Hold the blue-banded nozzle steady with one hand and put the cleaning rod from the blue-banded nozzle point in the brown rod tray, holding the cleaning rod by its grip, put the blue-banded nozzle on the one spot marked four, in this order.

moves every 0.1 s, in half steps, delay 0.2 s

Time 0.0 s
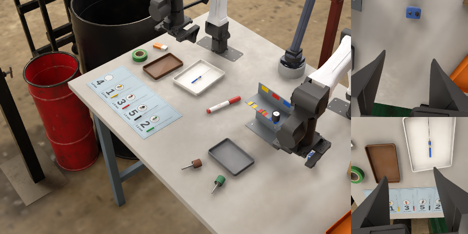C545 R496759603500600500574500432075 L582773475499600500574500433075

hold
R501506497
R503516492
R506534483499502503500
R510554470497502503489
R513574458495504504500
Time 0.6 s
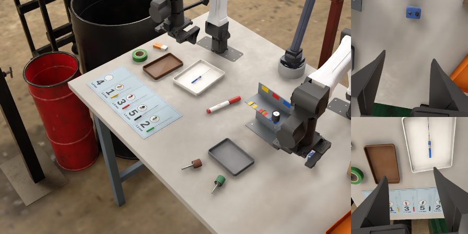C545 R497762602500600500574500432075 L582773475499600500574500433075

R517590450495504504491
R517592450496504506500
R516586455496502506490
R514570464497502503500
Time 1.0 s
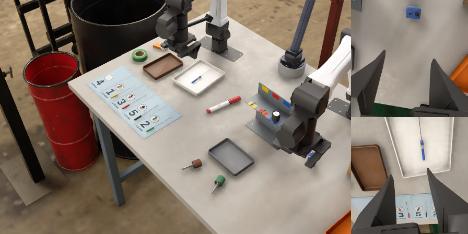C545 R499777593497600497572500431055 L582773475499600500574500433075

R512550476
R509530486
hold
hold
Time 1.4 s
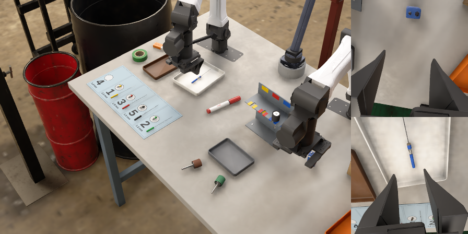C545 R502787588496600495571500430045 L582773475499600500574500433075

hold
R497508499499500503471
R496516495497500503500
R497526493497500503500
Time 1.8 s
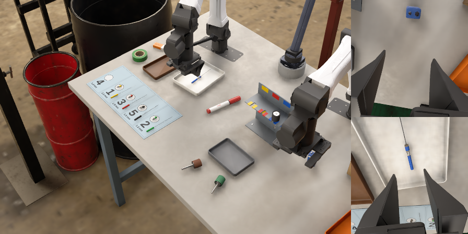C545 R502788588495600495572500430045 L582773475499600500574500433075

R496534491497498503500
R497536493497498503500
R498532494
R497522499
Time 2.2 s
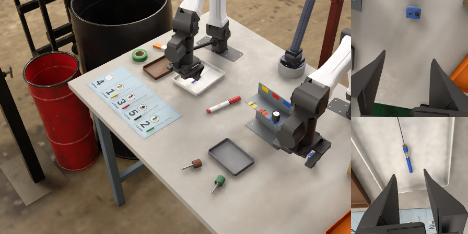C545 R501794586493600493572500431036 L582773475499600500574500433075

R497514499
R499508498
hold
hold
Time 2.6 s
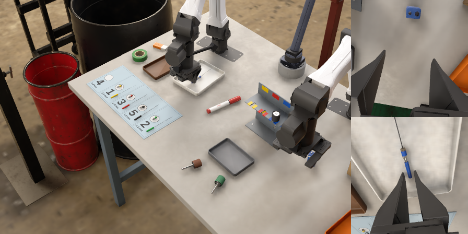C545 R501797586493599492572500431016 L582773475499600500574500433075

R499500503500500500491
hold
R500500500
hold
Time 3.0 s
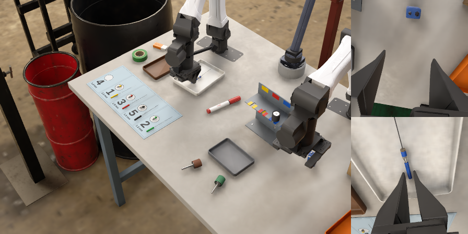C545 R501797586493599492572500431005 L582773475499600500574500433075

hold
hold
R500500500500500500497 L491496506500500504500
L481490512499502509500
R499496498 L463478521498502516500
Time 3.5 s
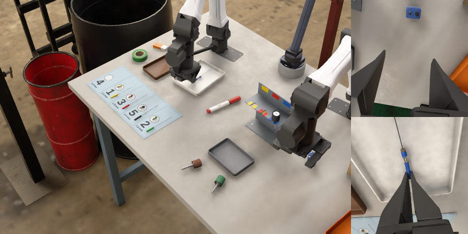C545 R501797586493599492572500431005 L582773475499600500574500433075

R497490499500500500505 L445468530497504520495
R496474500 L426456540497506529500
R496460500 L412450548497508536496
R497454497495502498500 L403452558498508538500
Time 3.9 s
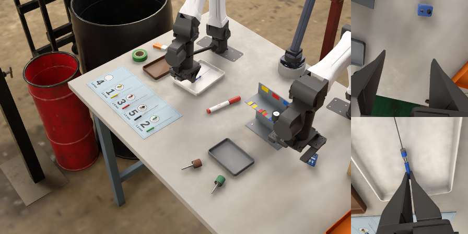C545 R501795586493599492572500431005 L572767480486599498571509431070

R499460496491504493500 L404460566500508537496
R498472494481510486500 L407470576503508533500
R499484492475514480500 L414478586506508530496
R501492491471516477500 L421484594510508524500
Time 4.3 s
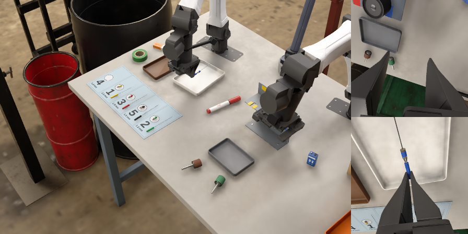C545 R500788585496599489571495429005 L557760491466594499565523427062

R501496491469518476500 L427490602513510521497
R498496490469518476500 L430494610514510520500
R498496490469518476500 L430496612514510520500
R498494490469518476500 L430496610514510520500
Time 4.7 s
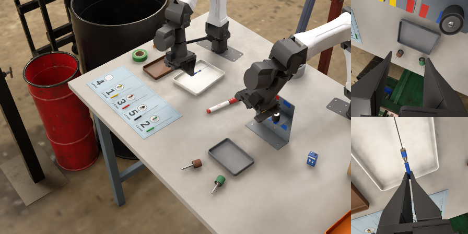C545 R500787584508595470560472425005 L542758508452587507556537426055

R498494490469518476500 L429496608514510520500
R498494490469518476500 L428498606514510520500
R498494490471516477500 L428504606514510520500
R499494492475514480500 L434508604514510518500
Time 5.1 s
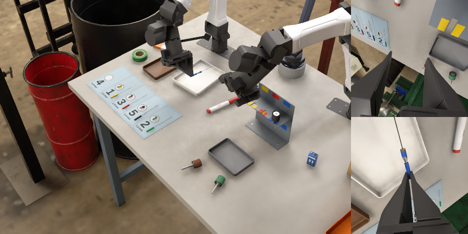C545 R500786582517585451545449427005 L529757528441579518545550427055

R498496494481510486500 L444512602514510514500
R499498496490506491500 L451520604512510508500
L460534604510508503500
L470550604508508499500
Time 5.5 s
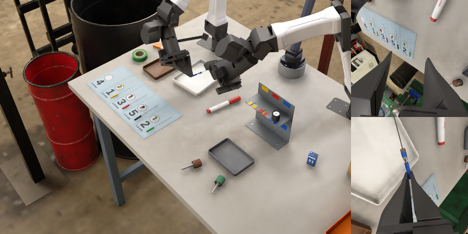C545 R499785581522575438533434432005 L517758548435570528535561429055

L482560602507508495500
L493560591505506491500
L498552576503504492500
L500540558502504495500
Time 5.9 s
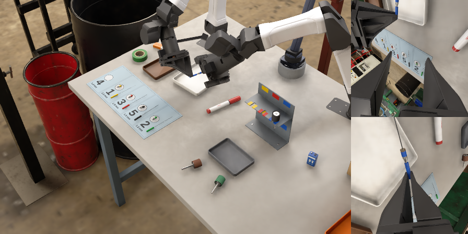C545 R499785581522575437532434433005 L512767567437569535532564430055

L500528539
L500516522501502497500
hold
hold
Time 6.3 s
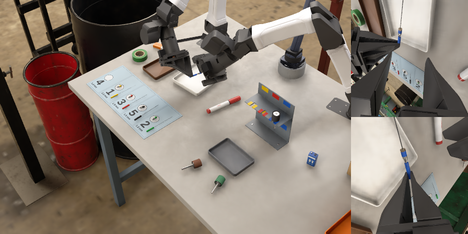C545 R499785581522575437532434433005 L512774577440571538532564431055

L500502500
hold
L497504508
L493506516501500497494
L489504526
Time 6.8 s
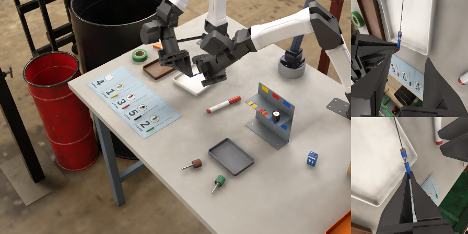C545 R499785581522575437532434433005 L512775578441571538532564431055

L488504535502500495471
L487504533
L491506525
L495504515
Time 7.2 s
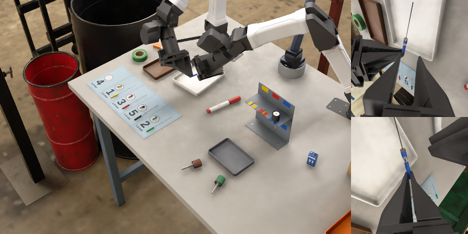C545 R499785581522575437532434433005 L510775583442572539534564431024

hold
hold
hold
L499504503499500498497
L499506503501500497497
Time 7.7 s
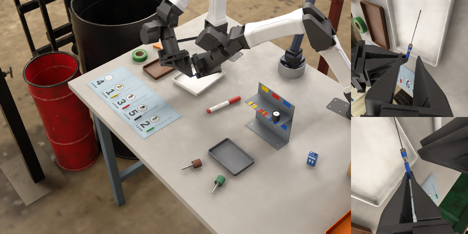C545 R499785581522575437532434433005 L509776585443572539534564431024

L497510508501498497497
L494514513
L494518513
L494518511500500500500
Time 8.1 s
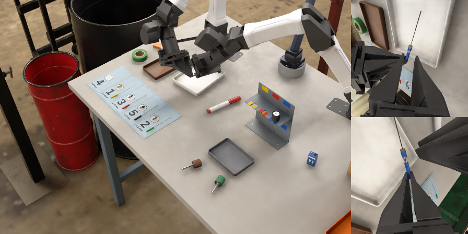C545 R499785581522575437532434433005 L509777586443572539535564432018

L496514510
L496510506
L497506503
hold
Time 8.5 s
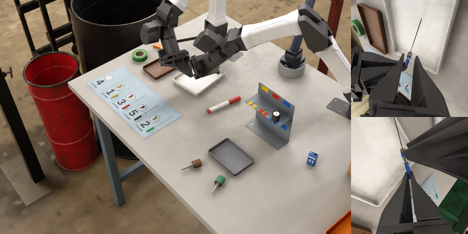C545 R499785581522575437532434433005 L508780588443572539535564432018

L500502500500500500497
L500500500500500500497
L500502500500500500497
hold
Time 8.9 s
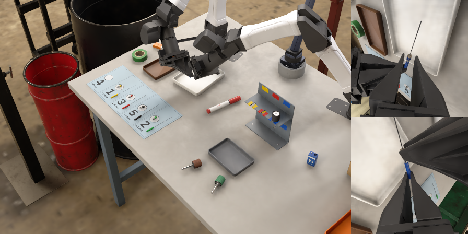C545 R499785581522575437532434433005 L508780588443572539534564432015

L499502503500500500497
hold
L500500500500500500497
hold
